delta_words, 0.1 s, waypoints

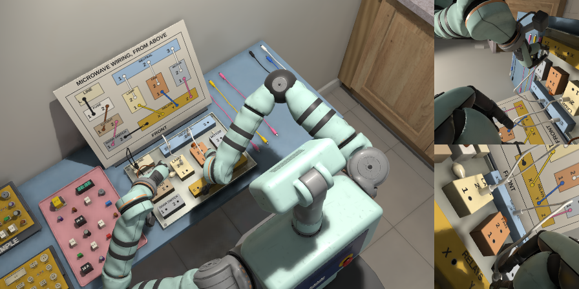R -67 1213 582, 32 93 16, -53 4 85, 1, tips 12 29 105, 15 48 106, 5 38 53. L -246 1056 489, -39 74 55, -75 10 -66, 11, tips 13 -23 104, 13 -56 105, 6 -36 63. Base. Camera 1289, -6 88 47, 100 6 0

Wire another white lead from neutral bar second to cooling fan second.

R up 5 away 2 tipnear 4 tipleft 5 close 1t501511497i500489496m500500500 L away 1 tipaway 0 close 1t500499500i500501500m500500500 B500501500
